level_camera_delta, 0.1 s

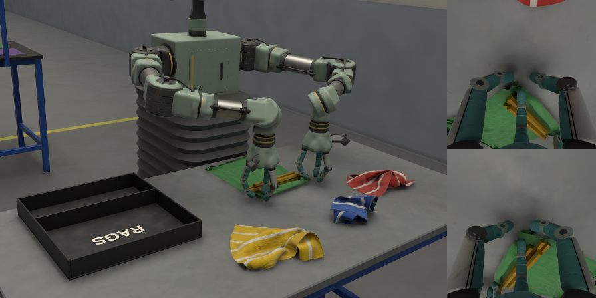R 132 631 1380, 1 100 0, -59 0 81, 32, tips 0 -24 147, 21 12 146, -21 12 147. L 310 632 1530, -1 100 0, 59 0 -80, 32, tips 0 24 146, 20 -12 146, -21 -12 146. Base. Camera 655, 1 34 94, 100 -4 0

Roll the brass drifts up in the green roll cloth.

R501503501500500500502t500500500i501501500m499500500 L500503499500500500499t500499500i500500499m500500500 B500500500
